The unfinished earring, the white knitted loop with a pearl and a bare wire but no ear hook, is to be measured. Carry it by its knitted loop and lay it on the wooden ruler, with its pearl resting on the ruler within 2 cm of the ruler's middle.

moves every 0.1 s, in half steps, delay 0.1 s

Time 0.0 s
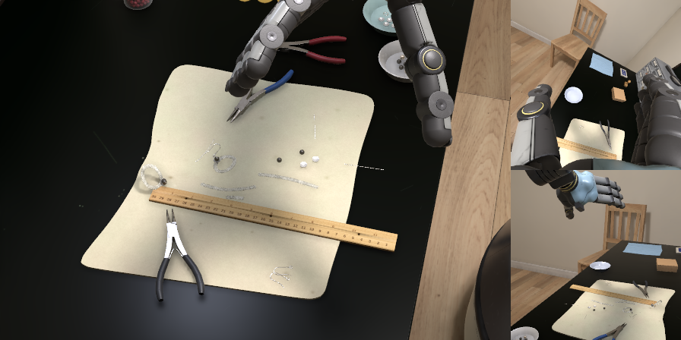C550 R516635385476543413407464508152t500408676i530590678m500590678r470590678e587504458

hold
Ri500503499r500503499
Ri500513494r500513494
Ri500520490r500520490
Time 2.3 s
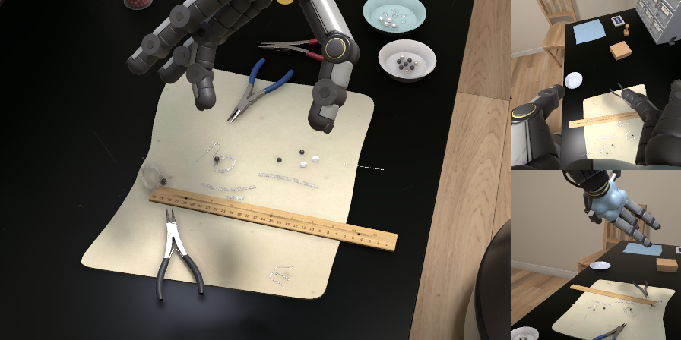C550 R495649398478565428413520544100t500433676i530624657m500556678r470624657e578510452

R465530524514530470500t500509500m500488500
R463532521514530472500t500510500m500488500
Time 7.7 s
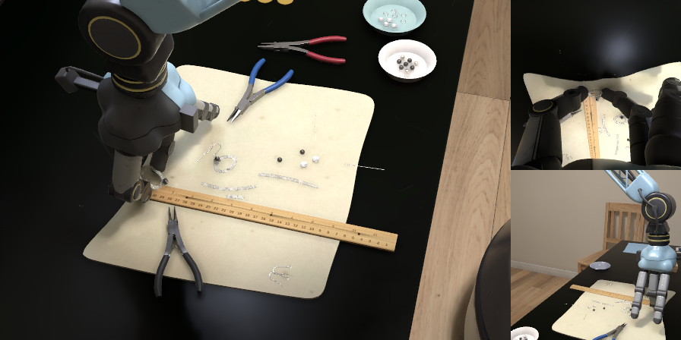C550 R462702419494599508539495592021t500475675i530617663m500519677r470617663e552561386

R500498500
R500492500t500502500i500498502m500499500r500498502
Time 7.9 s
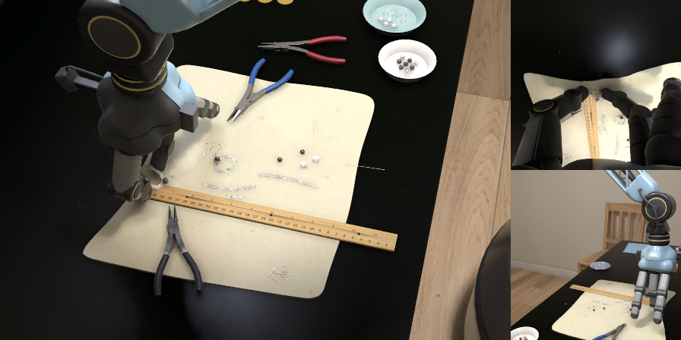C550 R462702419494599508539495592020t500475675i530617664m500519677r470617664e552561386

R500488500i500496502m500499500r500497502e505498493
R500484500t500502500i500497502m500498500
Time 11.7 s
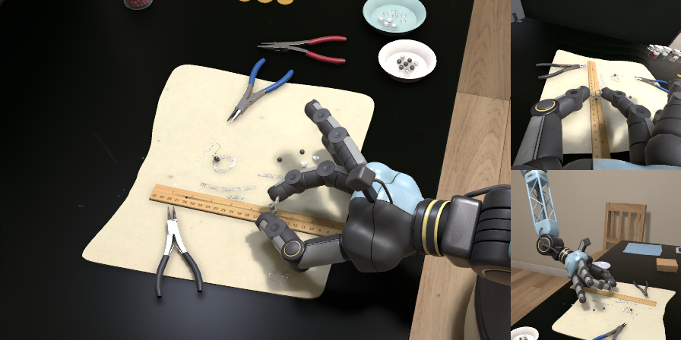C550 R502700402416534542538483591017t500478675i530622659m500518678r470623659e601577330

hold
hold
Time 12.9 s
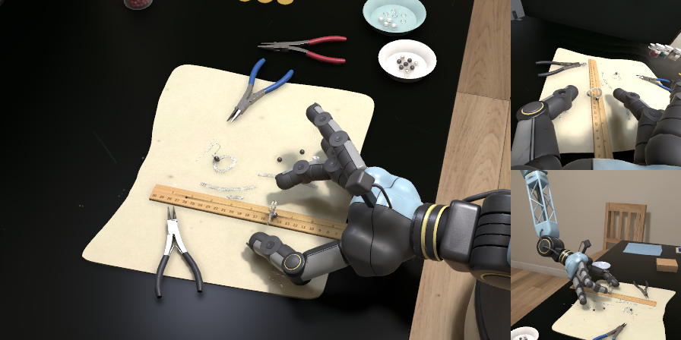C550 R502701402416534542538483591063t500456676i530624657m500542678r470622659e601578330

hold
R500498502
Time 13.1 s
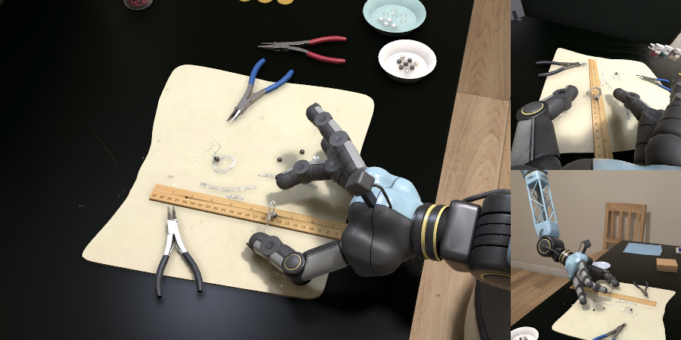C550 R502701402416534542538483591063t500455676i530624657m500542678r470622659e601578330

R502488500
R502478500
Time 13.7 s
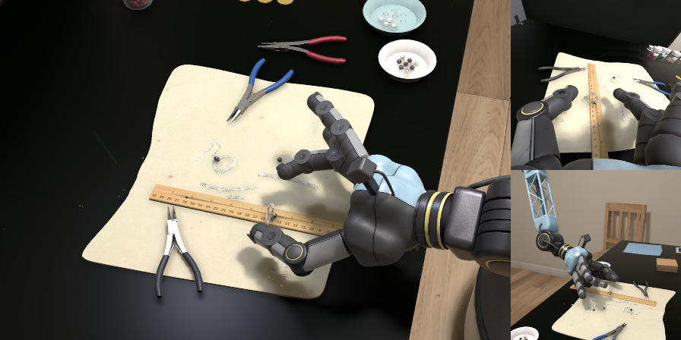C550 R502695401416536541538483591063t500455676i530624657m500542678r470622659e601570332

R515454496482506471500e514384550
R519456492480504471500e517384557
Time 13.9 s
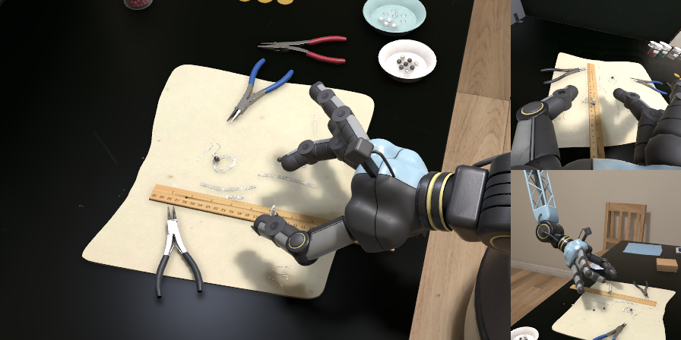C550 R504690401420544540537485591064t500455676i530624657m500542678r470622659e602558337

R523458491480504469500
R523460493480504469500
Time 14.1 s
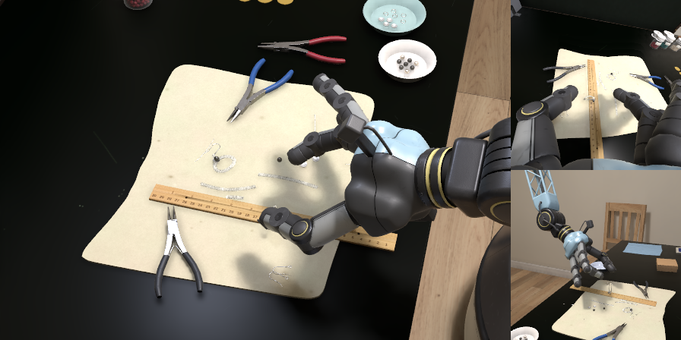C550 R506686400425555538537487592064t500455676i530624657m500542678r470622659e603547342

R526466489482504471500
R526472487483504476500
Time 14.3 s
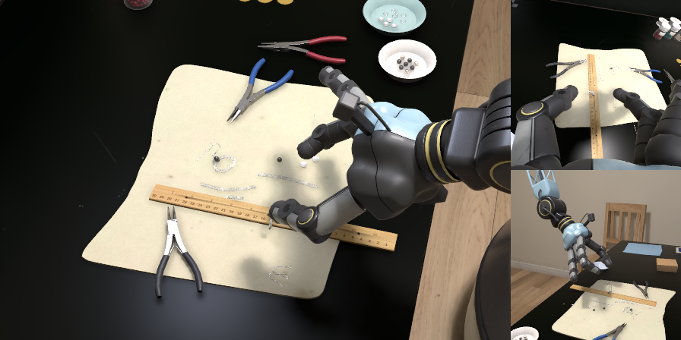C550 R509681399434567534538490592064t500455676i530624657m500542678r470622659e606532352

R524480489485504478500
R519484492486502482500
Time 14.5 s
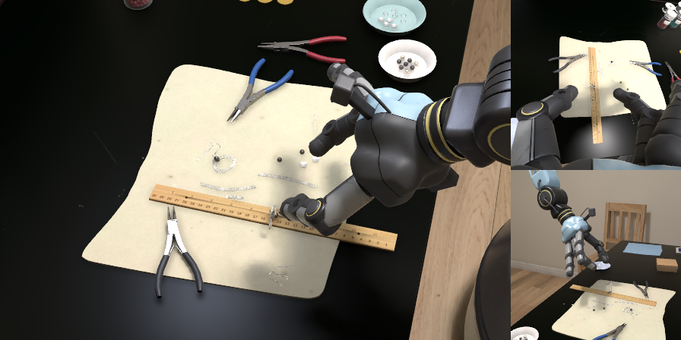C550 R512679398440574531538492592064t500455676i530624657m500542678r470622659e608527356

R515488494490502485500
R513490496494502487500
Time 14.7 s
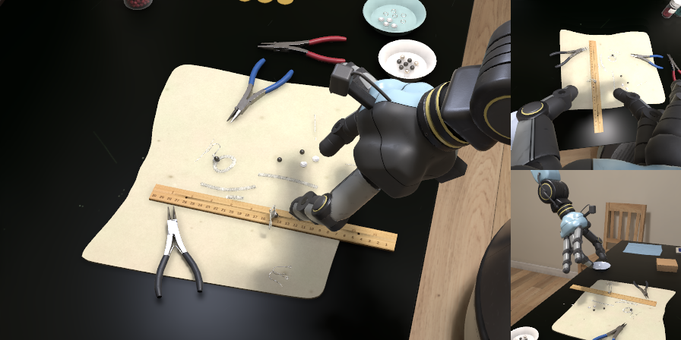C550 R514677397445579528538494592064t500455676i530624657m500542678r470622659e609523358

R509494495
R502498498498500498500
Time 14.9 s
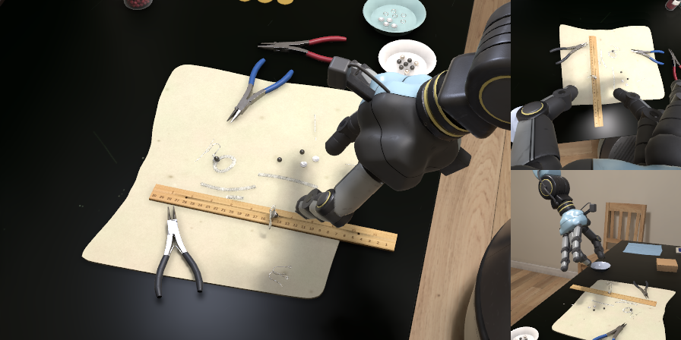C550 R515677396448581527538494592064t500455676i530624657m500542678r470622659e610523357

hold
hold
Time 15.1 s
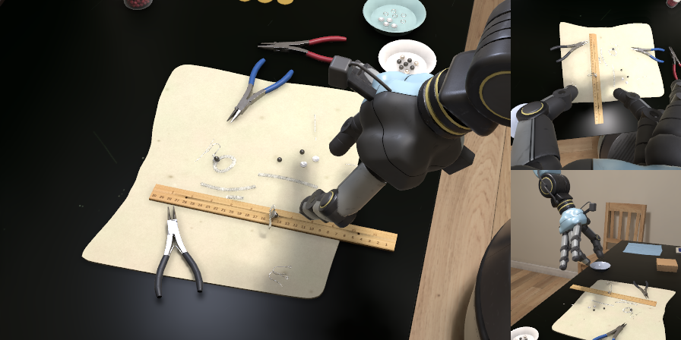C550 R515676396449582526538495592064t500455676i530624657m500542678r470622659e611523357

hold
hold
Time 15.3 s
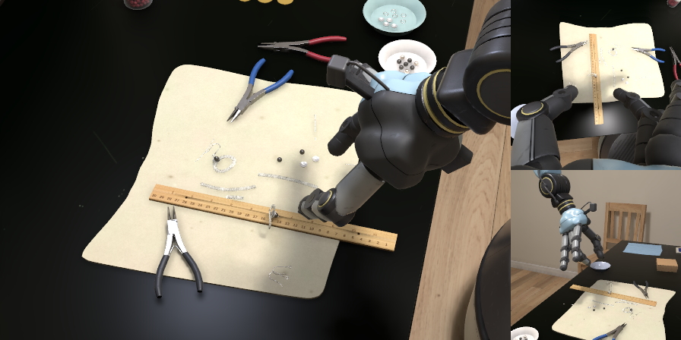C550 R515676396449582526538495592064t500455676i530624657m500542678r470622659e610523358

hold
hold
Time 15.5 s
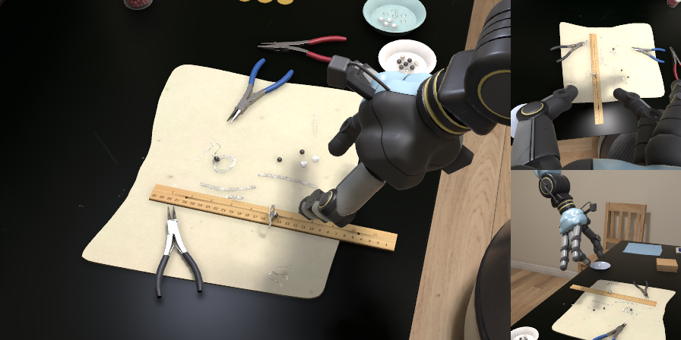C550 R515676396449582526538495592064t500455676i530624657m500542678r470622659e610523358

hold
hold
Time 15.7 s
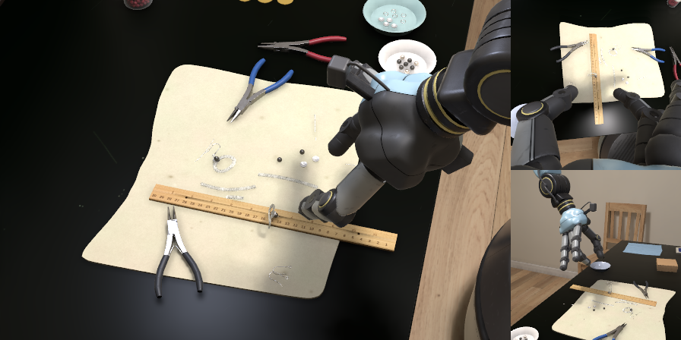C550 R515676396449582526538495592064t500455676i530624657m500542678r470622659e610523358

hold
hold
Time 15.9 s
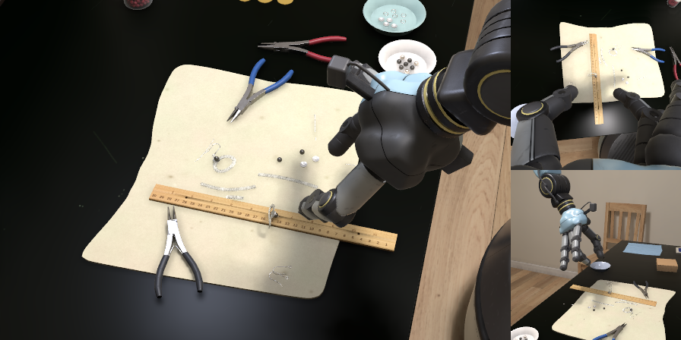C550 R515676396449582526538495592064t500455676i530624657m500542678r470622659e610523358

hold
hold
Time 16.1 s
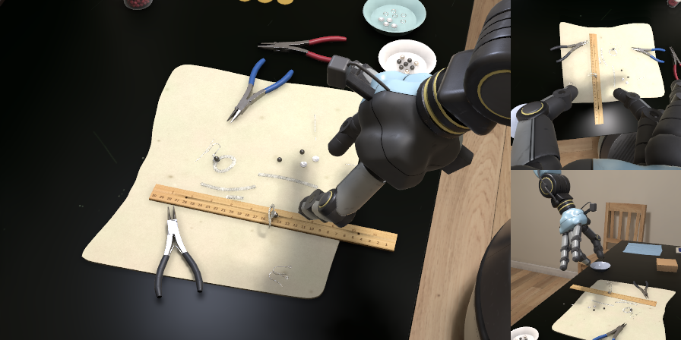C550 R515676396449582526538495592064t500455676i530624657m500542678r470622659e610523358

hold
hold
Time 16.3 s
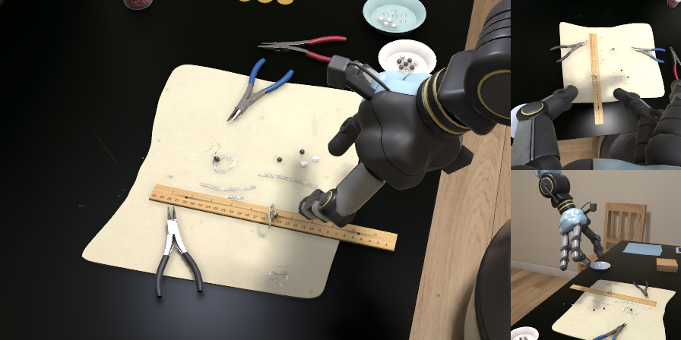C550 R515676396449582526538495592064t500455676i530624657m500542678r470622659e610523358

done
